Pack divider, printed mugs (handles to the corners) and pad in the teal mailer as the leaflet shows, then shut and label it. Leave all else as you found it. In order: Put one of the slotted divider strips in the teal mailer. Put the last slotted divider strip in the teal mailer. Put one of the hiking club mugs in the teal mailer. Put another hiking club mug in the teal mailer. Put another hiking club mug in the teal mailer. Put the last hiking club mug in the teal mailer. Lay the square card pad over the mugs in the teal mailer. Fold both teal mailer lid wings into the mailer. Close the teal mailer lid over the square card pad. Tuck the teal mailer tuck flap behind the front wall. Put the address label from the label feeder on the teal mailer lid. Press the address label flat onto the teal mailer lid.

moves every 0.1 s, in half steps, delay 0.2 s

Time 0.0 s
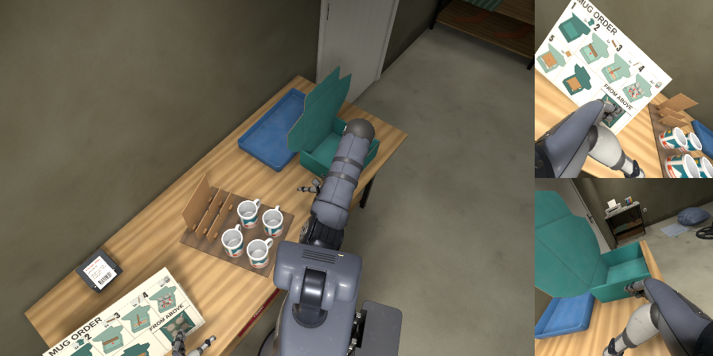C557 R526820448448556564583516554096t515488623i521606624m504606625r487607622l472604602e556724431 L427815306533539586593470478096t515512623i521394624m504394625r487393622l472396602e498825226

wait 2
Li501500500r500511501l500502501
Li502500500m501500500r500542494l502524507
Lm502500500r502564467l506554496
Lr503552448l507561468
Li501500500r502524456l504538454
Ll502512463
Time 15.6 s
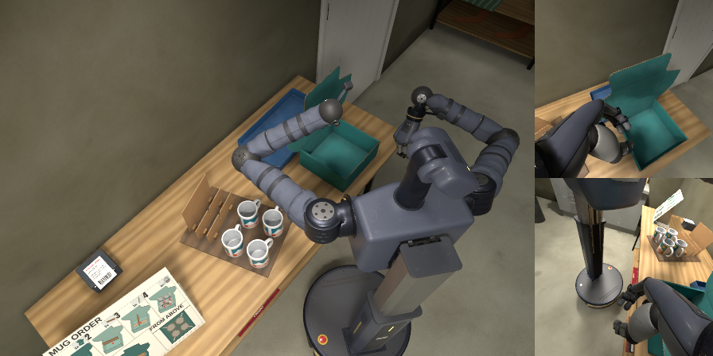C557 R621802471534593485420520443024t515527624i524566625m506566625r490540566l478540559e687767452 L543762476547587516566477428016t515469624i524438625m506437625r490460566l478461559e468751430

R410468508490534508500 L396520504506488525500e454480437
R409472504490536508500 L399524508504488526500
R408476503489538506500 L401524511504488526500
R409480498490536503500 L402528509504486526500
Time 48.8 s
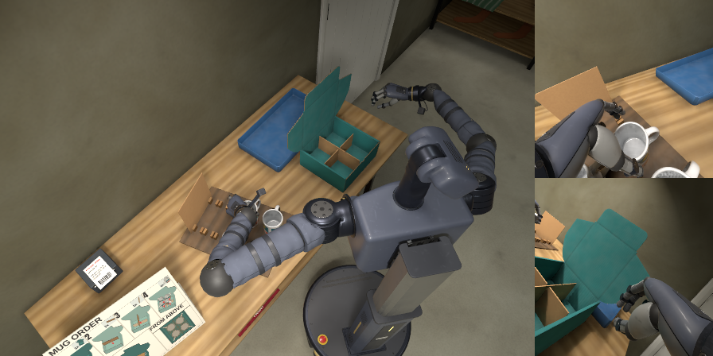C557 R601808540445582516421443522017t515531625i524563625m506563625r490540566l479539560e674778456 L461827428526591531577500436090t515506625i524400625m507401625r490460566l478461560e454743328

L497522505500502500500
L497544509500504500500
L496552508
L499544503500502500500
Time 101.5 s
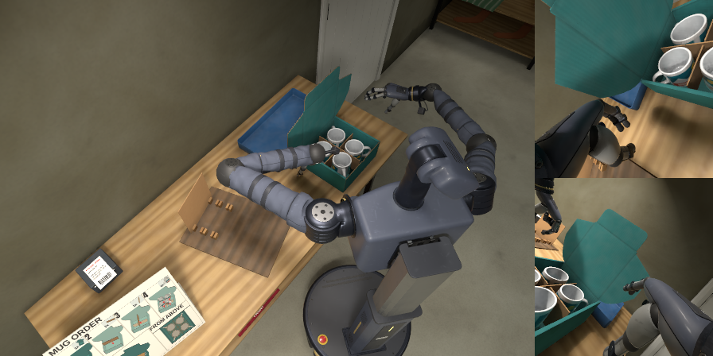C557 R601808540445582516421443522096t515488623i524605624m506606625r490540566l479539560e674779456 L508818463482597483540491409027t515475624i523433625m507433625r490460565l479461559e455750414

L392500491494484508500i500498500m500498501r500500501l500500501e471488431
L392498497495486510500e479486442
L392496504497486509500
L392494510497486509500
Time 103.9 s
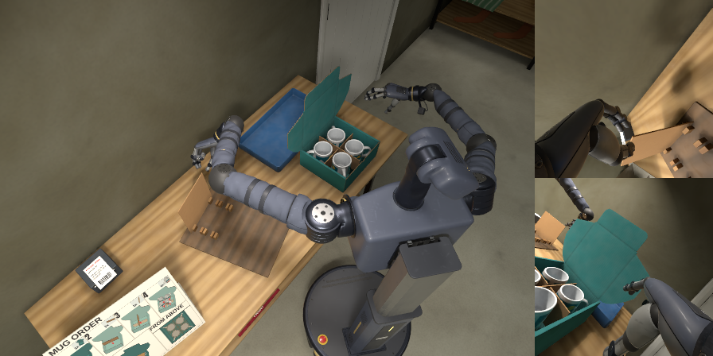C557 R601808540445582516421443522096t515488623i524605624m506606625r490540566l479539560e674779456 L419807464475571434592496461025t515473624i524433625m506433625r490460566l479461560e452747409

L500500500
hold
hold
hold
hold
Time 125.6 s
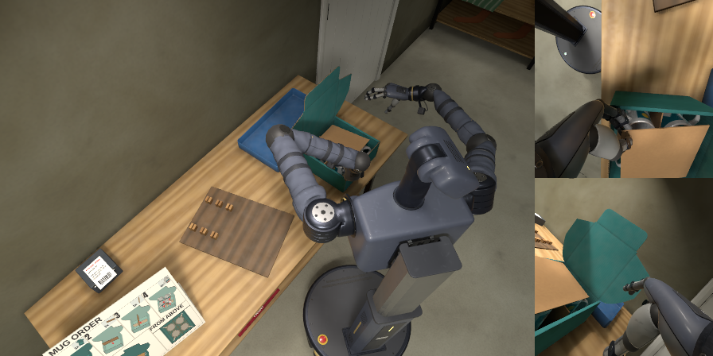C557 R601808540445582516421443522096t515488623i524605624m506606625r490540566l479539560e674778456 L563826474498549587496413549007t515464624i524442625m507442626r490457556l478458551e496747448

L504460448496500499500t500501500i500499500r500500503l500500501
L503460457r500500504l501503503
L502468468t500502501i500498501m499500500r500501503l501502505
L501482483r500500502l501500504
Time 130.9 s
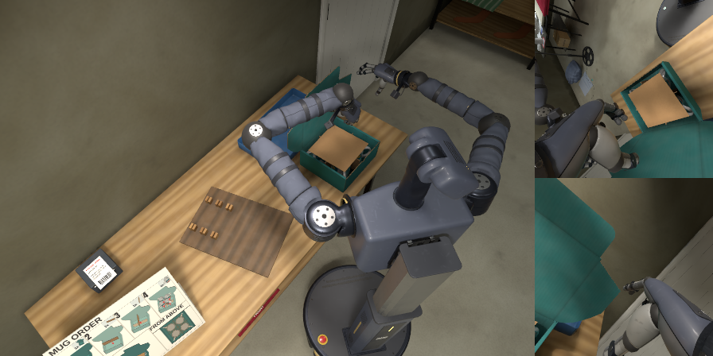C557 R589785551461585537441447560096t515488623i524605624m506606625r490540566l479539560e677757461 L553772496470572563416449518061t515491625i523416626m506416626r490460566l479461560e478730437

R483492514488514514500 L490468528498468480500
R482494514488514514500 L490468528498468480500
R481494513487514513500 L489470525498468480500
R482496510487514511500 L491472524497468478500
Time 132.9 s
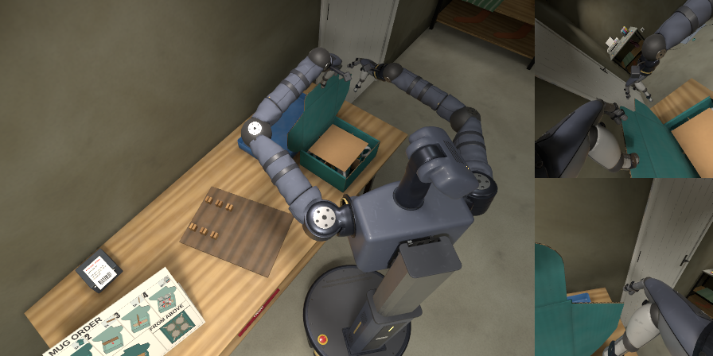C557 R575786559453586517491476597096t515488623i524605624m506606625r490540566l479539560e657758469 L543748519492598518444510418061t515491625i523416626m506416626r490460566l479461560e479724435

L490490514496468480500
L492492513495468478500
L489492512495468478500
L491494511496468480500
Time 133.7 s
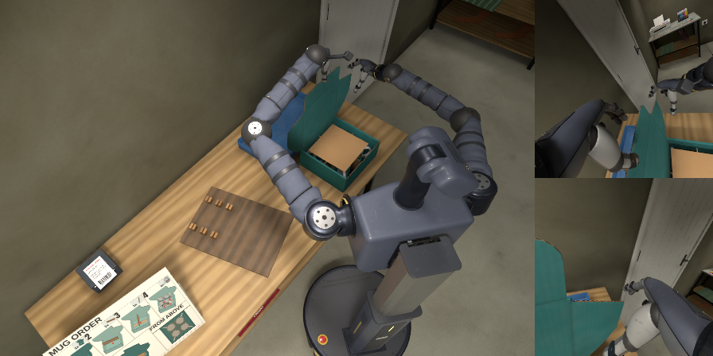C557 R575787559453587517491476597096t515488623i524605624m506606625r490540566l479539560e657758469 L539745524515598513493514401061t515491625i523416626m506416626r490460566l479461560e479724435

L492498509496468480500
L494502506495468478500
L494504506496468480500
L495508504496468480500
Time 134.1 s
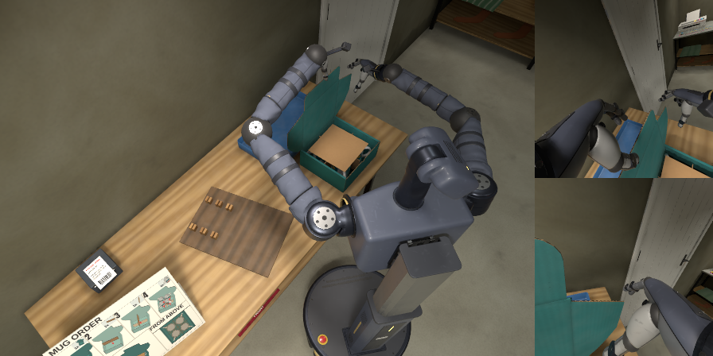C557 R575787559453587517491476597096t515488623i524605624m506606625r490540566l479539560e657758469 L538744526525596514516510402061t515491625i523416626m506416626r490460566l479461560e480723435

L496512501496470480500
L498520501496480489500
L500524500
L502518499
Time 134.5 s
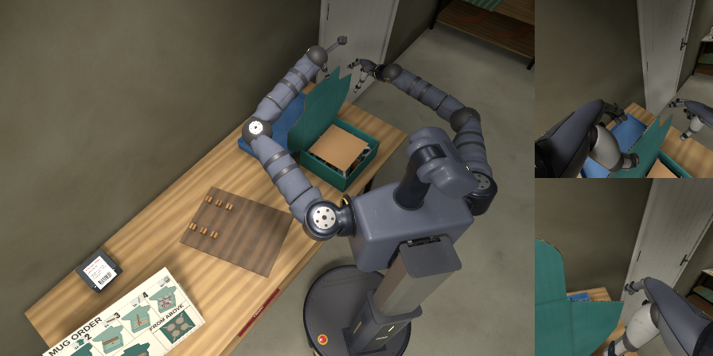C557 R575787559453587517491476597096t515488623i524605624m506606625r490540566l479539560e657758469 L537746527537591519542501409061t515491625i523416626m506416626r490460566l479461560e479724436

L499506498500500500500
hold
hold
L500498500
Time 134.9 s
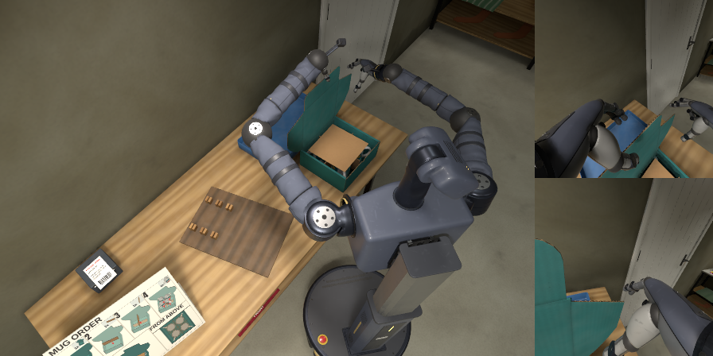C557 R575787559453587517491476597096t515488623i524605624m506606625r490540566l479539560e657758469 L537749527538591519546500411061t515491625i523416626m506416626r490460566l479461560e479726436

hold
hold
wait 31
R482512495 L496522506e495506497
R463522491 L491542511e494516500
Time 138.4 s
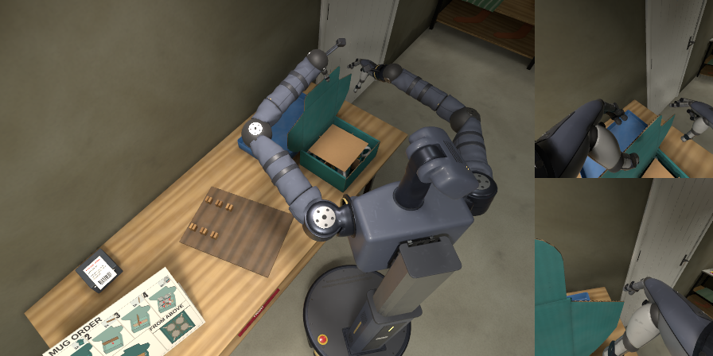C557 R575787559453587517491476597096t515488623i524605624m506606625r490540566l479539560e657758469 L537749527538591519546500411061t515491625i523416626m506416626r490460566l479461560e479726436

R456530487 L488550514500502500500e491522499
R460528488500502500500 L487542513
R474524479 L492524507
R493516471
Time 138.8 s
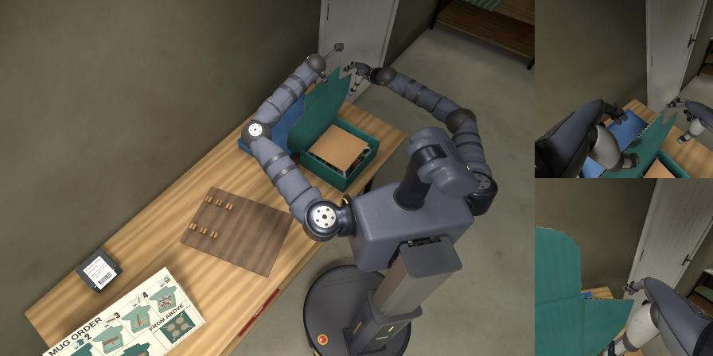C557 R569791557453587517491476597096t515488623i524605624m506606625r490540566l479539560e653760470 L536756529538591519545500411061t515491625i523416626m506416626r490460566l479461560e478728436

R520510464501500502500
R538502462501500504500
R546504460502502506500
R545506456501506508500
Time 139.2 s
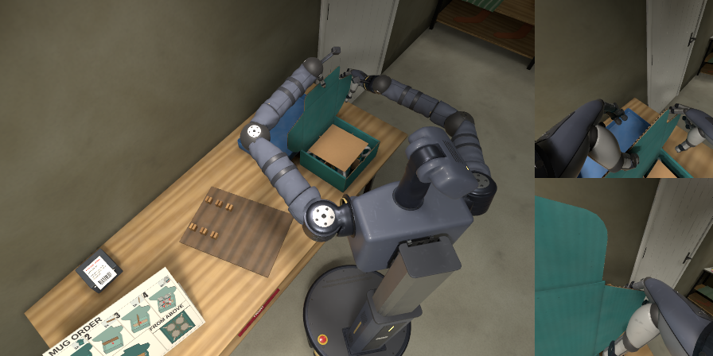C557 R567794552453586518492476597096t515488623i524606624m506606625r490540566l479539560e655763469 L535759530538591519545500411061t515491625i523416626m506416626r490460566l479461560e478730436

R537508452503508516500
R529512446505512522500e559538462 Lt500496500
R518514439506514525500i499499500
R507512437507514529500 Lt500495499
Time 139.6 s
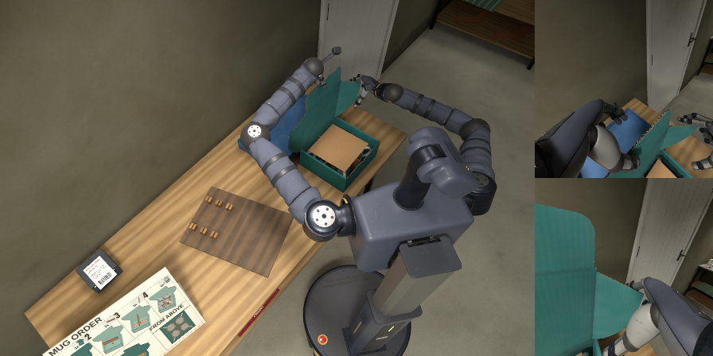C557 R576795543448582522498473596096t515488623i525607624m506606625r490540566l479539560e668768463 L535759530538591519545500411063t515494625i523416626m506416626r490460566l479461560e478730436

R494512437508514531500i499498500
R485512440508514531500i499500500 Lt499495499
R475510443507516529500
R466506446507514529500i500503499e477566468
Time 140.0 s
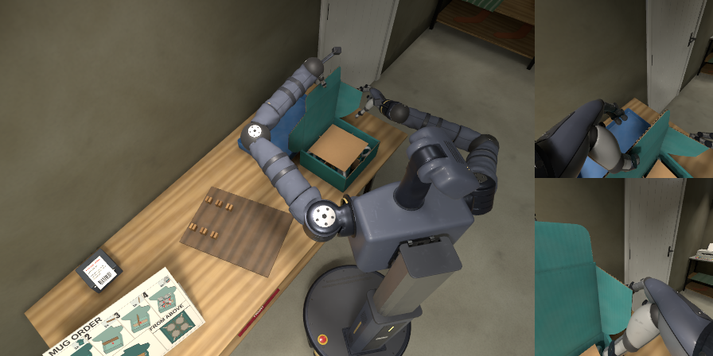C557 R578796530435569532513469594096t515488623i524604625m506606625r490540566l479539560e676780454 L535759530538591519545500411061t515491624i523416626m506416626r490460566l479461560e478730436

R459502450507512523500
R459502452506510519500 L501500496t500500501
R476502451505510522500i501501500 L501498483
R495502451506512525500 L500494468t500502501
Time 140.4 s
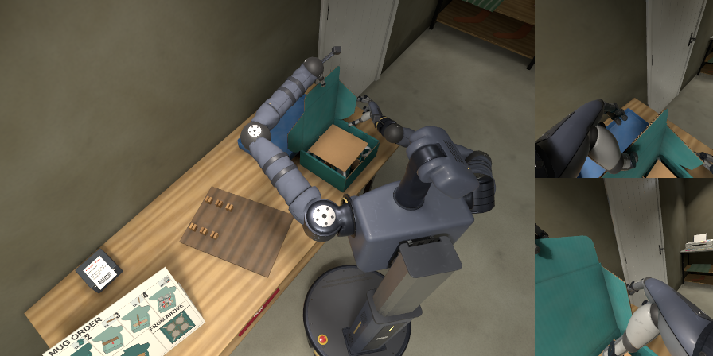C557 R571797520427554543529468590096t515488623i523606624m506606625r490540566l479539560e673794447 L535759530538591519545500411058t515489624i523416626m506416626r490460566l479461560e478730436

R492500456509514529500e477554455 L503490459
R476500464510516530500i501497501e456556462 L503490459
R454500475510516530500 L502492461
R439502488507516529500 L501494466
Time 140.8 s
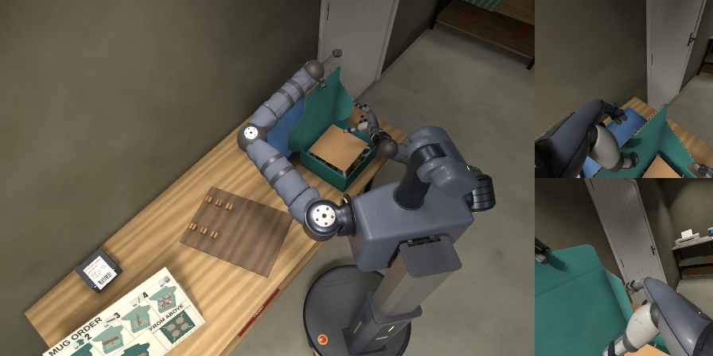C557 R568797510423538552543470585096t515488623i523608624m506606625r490540566l479539560e668805439 L535758525538591519545500411060t514490625i523416626m506416626r490460566l479461560e475729434

R430500504507514527500 L500496479
R427498515509514527500e399522493 L499498492
R430496523508512525500e402508502
R433496528505510522500e408498507
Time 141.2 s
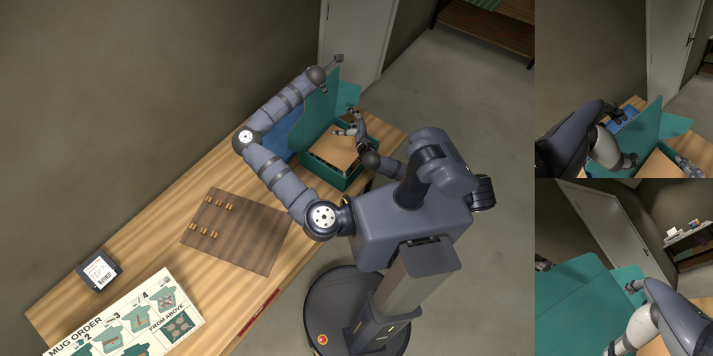C557 R556796508424518562558476578096t515488623i524605624m506606625r490540566l479539560e650816433 L535757518538591519545500411060t514490625i523416626m506416626r490460566l479461560e471729430

R443496531502508512500
R457498529501504504500
R476498518
hold
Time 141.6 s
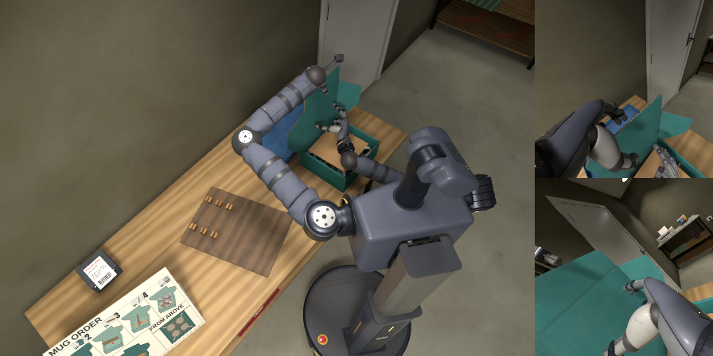C557 R542795514427504568567482572096t515488623i524605624m506606625r490540566l479539560e631816434 L536757518538591519545500411060t514490625i523416626m506416626r490460566l479461560e471729430

hold
hold
hold
hold
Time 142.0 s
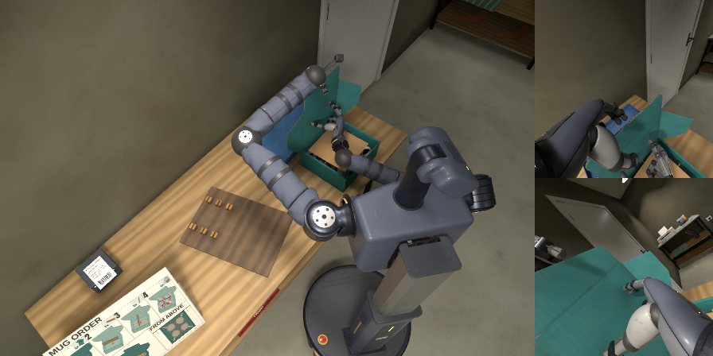C557 R539794517427503569567482572096t515488623i524605624m506606625r490540566l479539560e628815435 L536757518538591519545500411060t514490625i523416626m506416626r490460566l479461560e471729430

hold
hold
hold
hold
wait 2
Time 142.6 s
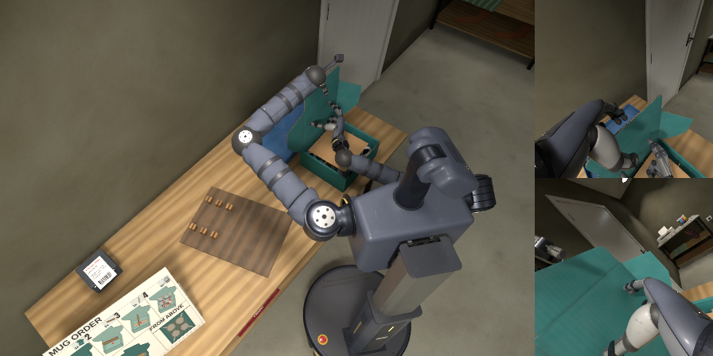C557 R539794517427504569567482572096t515488623i524605624m506606625r490540566l479539560e628815435 L536757518538591519545500411060t514490625i523416626m506416626r490460566l479461560e471729430

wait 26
L520502483
R502500499 L538504467
L548504459
L548506459e508490504
L546512462e510490505
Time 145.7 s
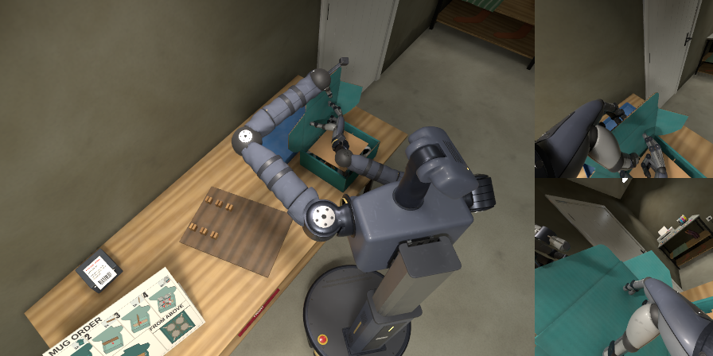C557 R539795517427504569567482572096t515488623i524605624m506606625r490540566l479539560e628815435 L539757515538591519545500411060t514490625i523416626m506416626r490460566l479461560e472728431

L545520462e511498509
R497500503500498500500 L543530465499500498500i501504500e509504510
L540540468i501505500
Rt501501500 L534550474i501506500m500503500
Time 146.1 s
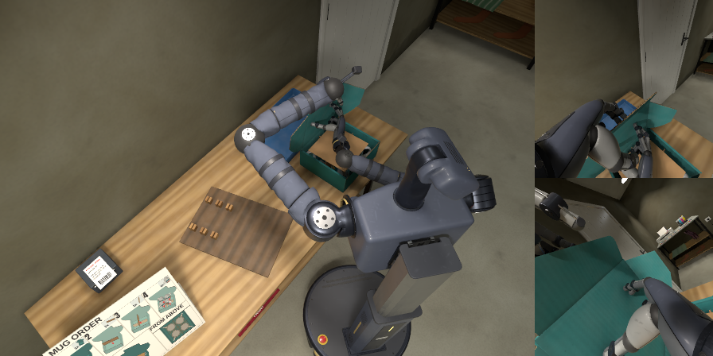C557 R540795516428504569568482572096t514487623i524606624m506606625r490540566l479539560e628816435 L549759506537591520545501411063t514490625i523412625m506414626r490460566l479461560e473727432

Rm501500501 L527556481m500505500
Rt502501500 L520564489i499500500m501507499
Rm501500501 L509568495i499498500m501508499
L499568503m500507499e497528503
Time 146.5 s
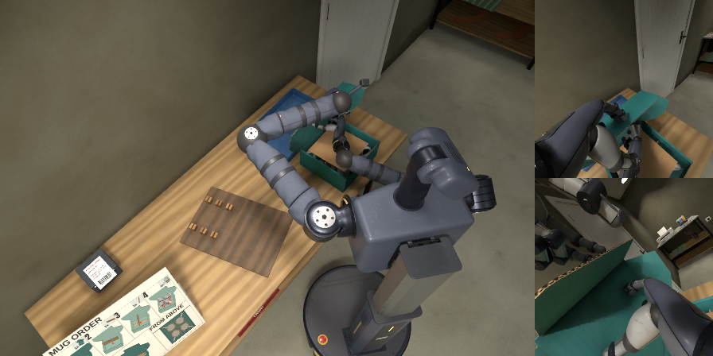C557 R540795516428504569567482572096t515488622i524606624m506606625r490540566l479539560e628816435 L556769500538590521546501411061t514491625i524418625m506411626r490460566l479461560e475730434

L490556508m499504500
Rt499499500 L487500500
L483444487498500501500m499499501
L467430469m499498501
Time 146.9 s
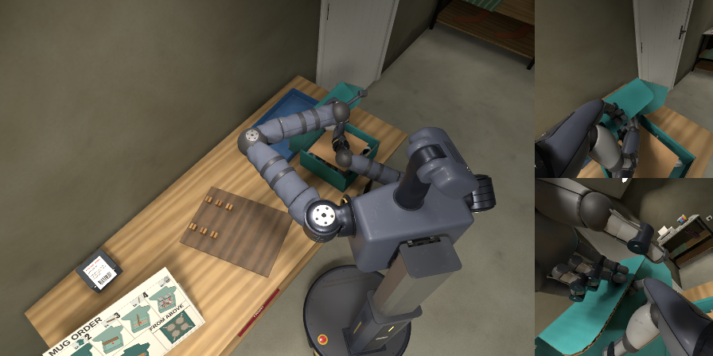C557 R539795516427504568567482572096t516488622i524606624m507606626r490540566l479539560e628815435 L555780500538590520545500411058t514491625i523416625m507420624r490460566l479461560e475735435

L446450450m499497501
L429470437e435486429
L419482434m500498501
L417490445
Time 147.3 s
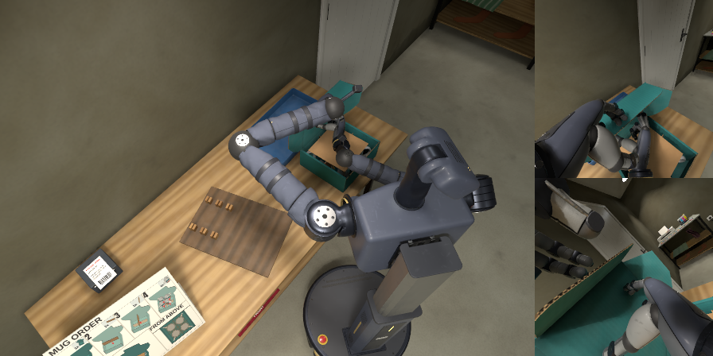C557 R539795517427504568567482572096t515488623i524606624m507606626r490540566l479539560e628815435 L547768493538591520545500411059t515491625i523416625m506417625r490460566l479461560e468731428

L415498465m500499500
L414510494
L410520521
L408524534
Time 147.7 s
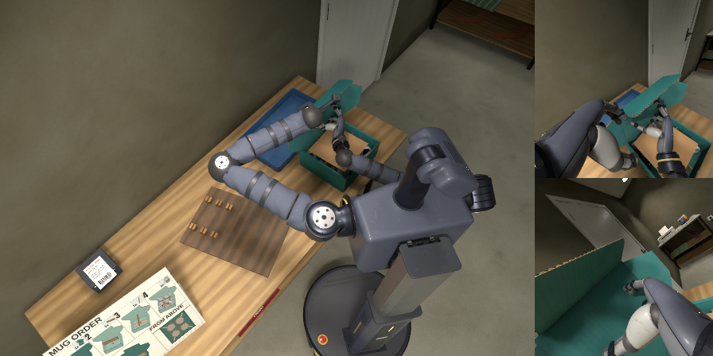C557 R539794516427504568567482572096t515488623i524606624m507606626r490540566l479539560e628815435 L529766483538590520545501411060t514491625i523416625m506416626r490460566l479461560e454732410

L411524535e479516454
L419526535
L429528534
L445536533
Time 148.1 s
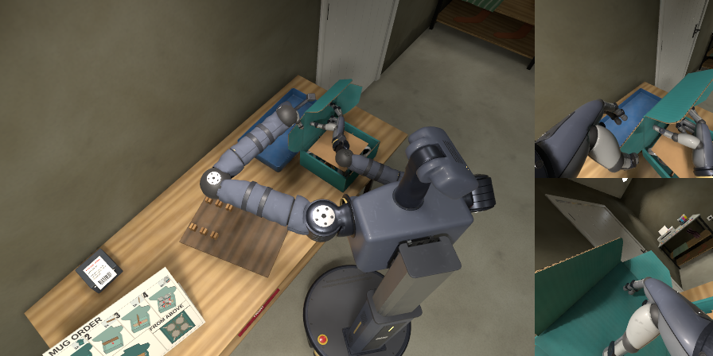C557 R539795517427504568567482572096t515488623i524606624m507606626r490540566l479539560e628815435 L509771490538591519545500411060t514491625i523416625m506415626r490460566l479461560e448738399

L461544529
L482556516
L500562500
L522542482
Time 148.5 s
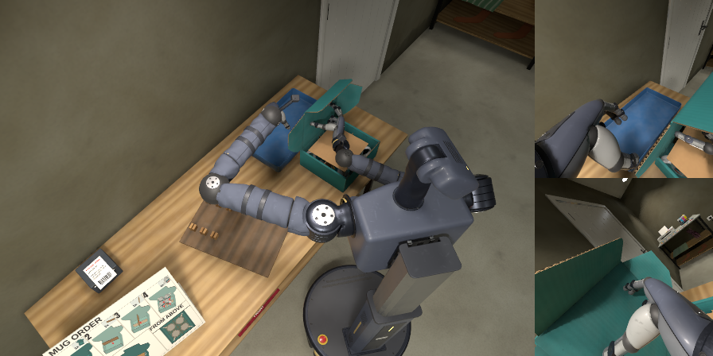C557 R539795516427504568567482572096t515488623i524606624m507606626r490540566l479539560e628815435 L499780496538591519545500411060t515491625i523416625m506415626r490460566l479461560e447741397

L541514470
L553502468
L555500476e504490513
Rm500500499 L558500492t502503500e513492534
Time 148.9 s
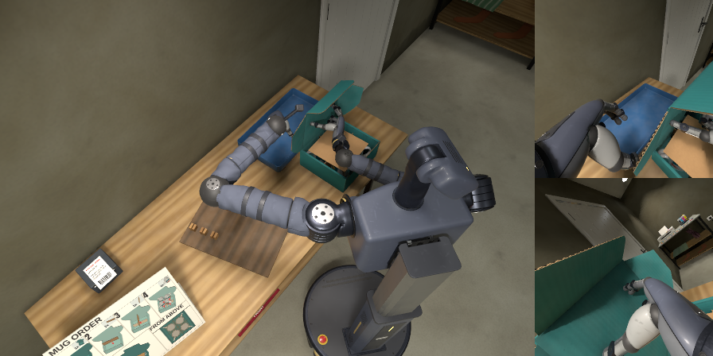C557 R539795516427504568567482572096t515488623i524606624m507607626r490540566l479539560e628815435 L504787492538591519545500411059t514489625i523416625m506415626r490460566l479461560e447744396

L559500506e516494543
L559500521t505504500
R506500498498498501500m500499500 L555498533
R537500486491492497500 L549498541t507501500
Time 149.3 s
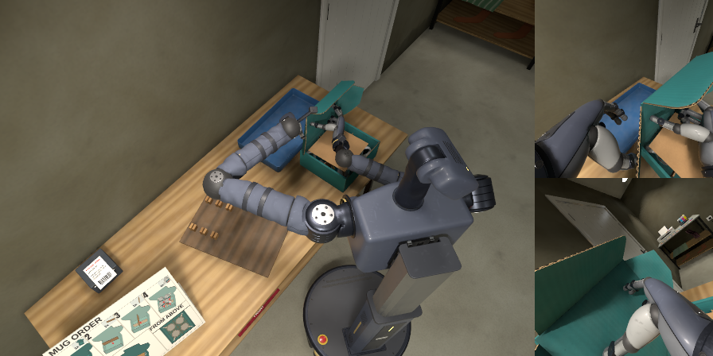C557 R539795516427504568567482572096t515488622i524606624m506607625r490540566l479539560e628815435 L514787490538591519545500411060t512490624i523416625m506415626r490460566l479461560e449743402

R570502471481486494500e589506490 L540498544
R588502467477482493500e612496495 L526498529t507498500
R590500479477482493500e613484503 L513498513t506496500
R588498507477482493500e612466516
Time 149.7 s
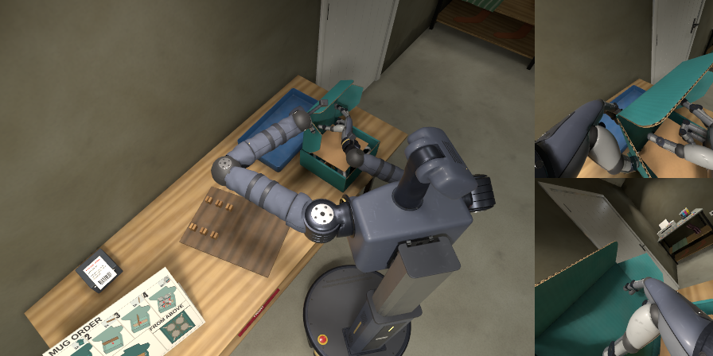C557 R548795512423512562561487578096t515488623i524606624m506606625r490540566l479539560e638817434 L524787499538591519545500411064t514494624i523416625m506415626r490460566l479461560e455743414

R589494534479482492500e610446527 Lt505497500
R591492548479482492500e611432531 Lt504497500
R595492551479482492500e606420529
R588490556477482493500e592410531 Lt503497500
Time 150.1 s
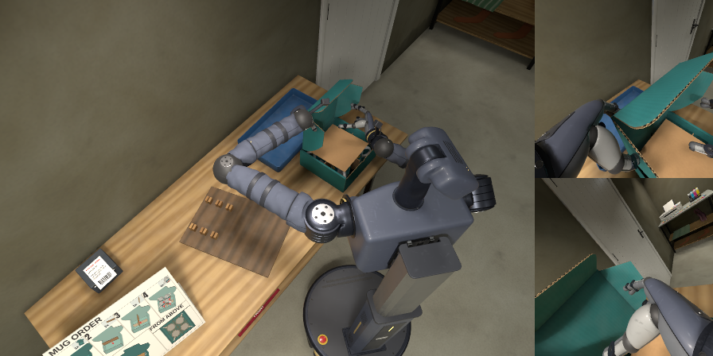C557 R567795514416526549550498587096t515488623i524606624m506606625r490540566l479539560e661810437 L525787499538591519545500411062t516492624i523416625m506415626r490460566l479461560e456742415

R574490560475482494500e574406533
R556492564474482492500
R540492565477482493500 Lt502498501
R503492554484488495500
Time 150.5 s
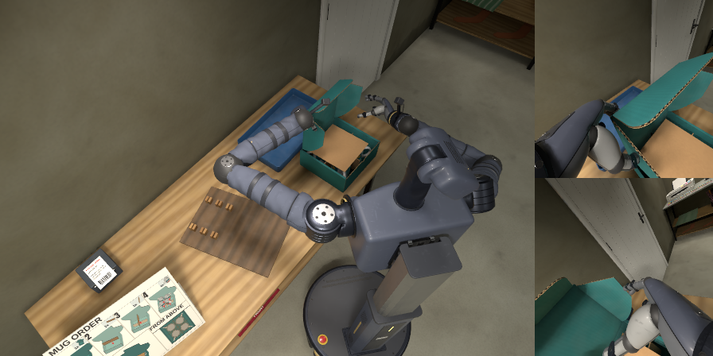C557 R584794525413537532538511592096t515488623i524606624m506606625r490540566l479539560e681792443 L525787499538591519545500411061t516491624i523416625m506415626r490460566l479461560e456743415

R467496540491494497500
R438502531
R435504525e442506534 Lt502498500
R456502514
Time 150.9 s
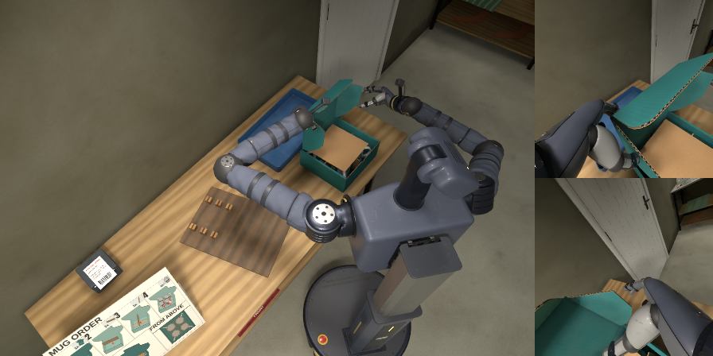C557 R583793536412542521531520593096t515488623i524606624m506606625r490540566l479539560e680781451 L525787499538591519545500411060t516491625i523416625m506415626r490460566l479461560e456743415

hold
Lt501498500
R502500499
hold
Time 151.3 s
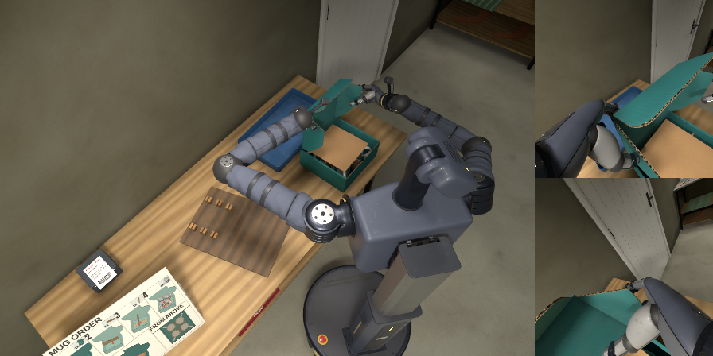C557 R575793538412543521532520593096t515488623i524606624m506606625r490540566l479539560e672782456 L525787499538591519545500411060t516491625i523416625m506415626r490460566l479461560e456743415

hold
hold
hold
hold
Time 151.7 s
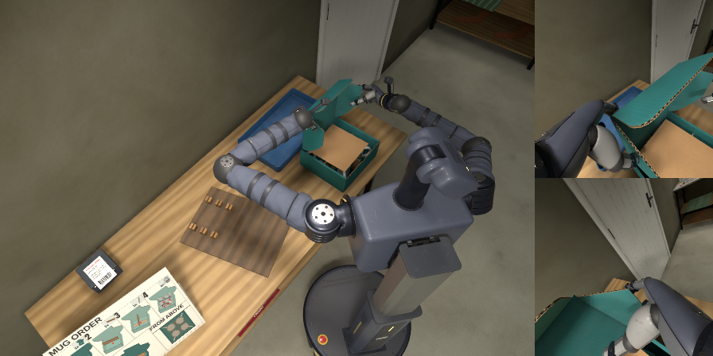C557 R575793538412543521532520593096t515488623i524606624m506606625r490540566l479539560e672782456 L525787499538591519545500411060t515490625i523416625m506415626r490460566l479461560e456743415

hold
Lt501499500
Lt501499499
hold
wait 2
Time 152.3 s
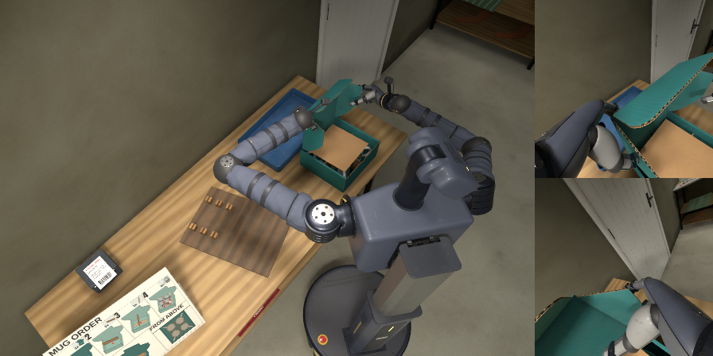C557 R575793538412543521532520593096t515488623i524606624m506606625r490540566l479539560e672782456 L525787499538591519545500411060t515491624i523416625m506415626r490460566l479461560e456743415

hold
Lt502499501
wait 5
Lt502498500
hold
hold
Lt503498500
hold
hold
hold
hold
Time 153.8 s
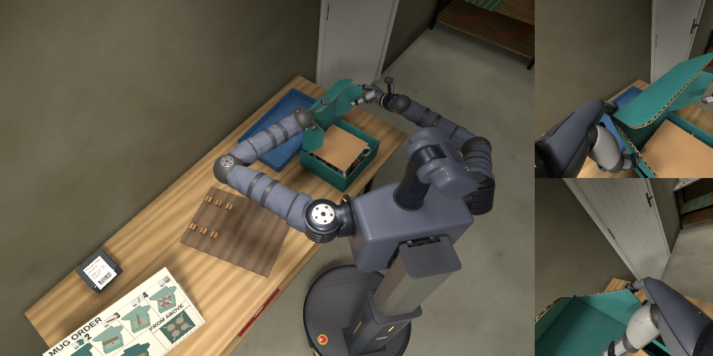C557 R575793538412543521532520593096t515488623i524606624m506606625r490540566l479539560e672782456 L525787499538591519545500411061t515491625i523416625m506415626r490460566l479461560e456743415

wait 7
Lt502498501
hold
hold
hold
Lt502498500
R501500497
R498500486 L499500503
R498498473498498501500 L497500503500500500500
R502496468494490502500 L499500503t502498499
R508494468489482504500
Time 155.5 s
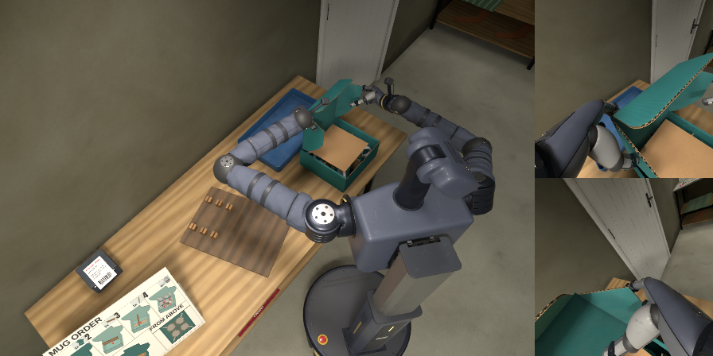C557 R575793536412543521532520593096t515488623i524606624m506606625r490540566l479539560e672782455 L525787500538591519545500411061t515491625i523416625m506415626r490460566l479461560e456743415

R511494469486478502500 L503502503
R510496472486478502500
R506494473486478502500 L503500503
R502496474486478502500m500499501 L503500503t502497500
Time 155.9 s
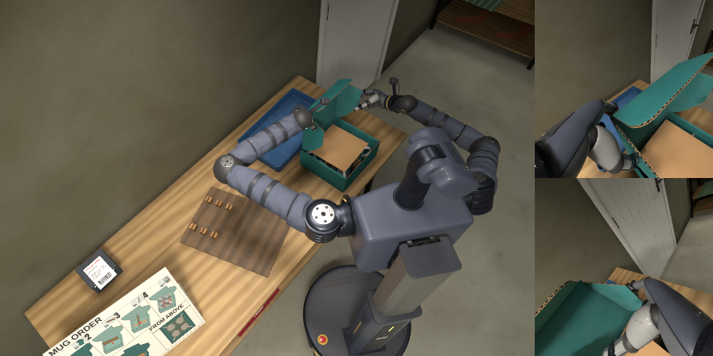C557 R576792529410542506519528594096t515488623i524606624m506607625r490540566l479539560e677779454 L525787500538591519545500411061t515491624i523416625m506415626r490460566l479461560e456743415

R498496475486480502500
R497496478485480505500e503486503 L503500503
R493494479487480504500 Lt502497501
R493496484489484504500
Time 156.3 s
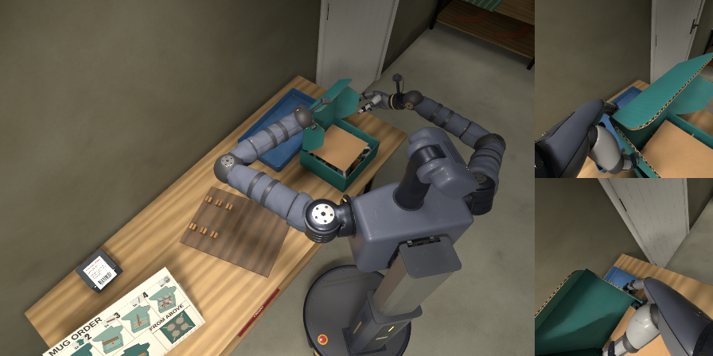C557 R576791523409540488504538592096t515488623i524606624m507608625r490540566l479539560e680775454 L525787500538591519545500411061t515491624i523416625m506415626r490460566l479461560e456743416

R494498489m499497500 L501500502
hold
hold
Rm500498501
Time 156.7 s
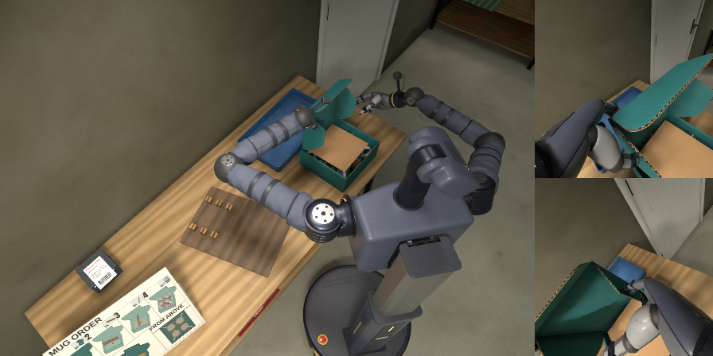C557 R575790520410536478495544590096t515488623i524607624m506607625r490540566l479539560e680774455 L526787501538591519545500411061t515491625i523416625m506415626r490460566l479461560e457742416

Ri499498501
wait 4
Lt501497500
hold
hold
Rm500499499
Lt501497499
hold
hold
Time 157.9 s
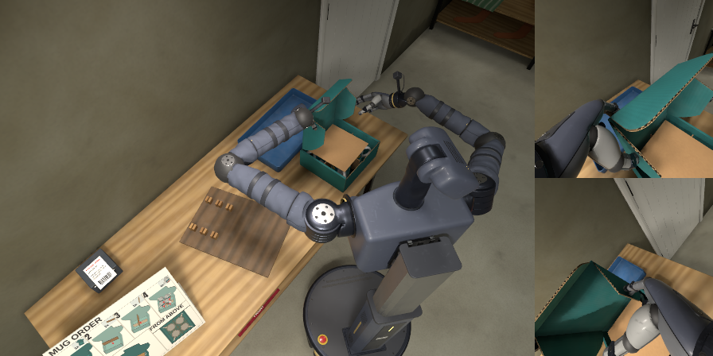C557 R575790520410537478495544590096t515488623i523606624m506606626r490540566l479539560e680774455 L526787501538591519545500411060t515491625i523416625m506415626r490460566l479461560e457742416

Lt502498500
Ri500499500
Rm501500501
hold
Lt502498501
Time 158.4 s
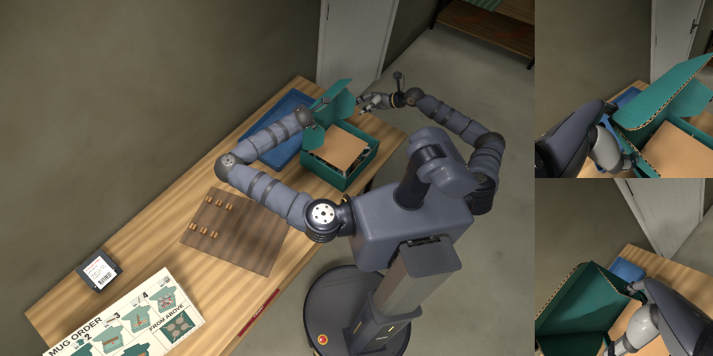C557 R575790520410537478495544590096t515488623i523606624m506606625r490540566l479539560e680774455 L526787501538591519545500411060t515490624i523416625m506415626r490460566l479461560e457742416

Rm500501500
Ri501502499
Ri501503499
Lt502498500
Ri500503499
Ri500503499
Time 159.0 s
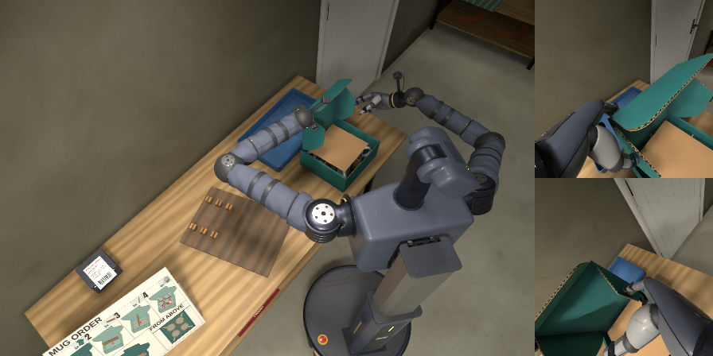C557 R575790520410537478496544590096t515488623i524604625m507606625r490540566l479539560e680774455 L526787501538591519545500411060t515491625i523416625m506415626r490460566l479461560e457742416

hold
hold
Rm499499500 Lt502499500
Ri500499500
Ri500498501
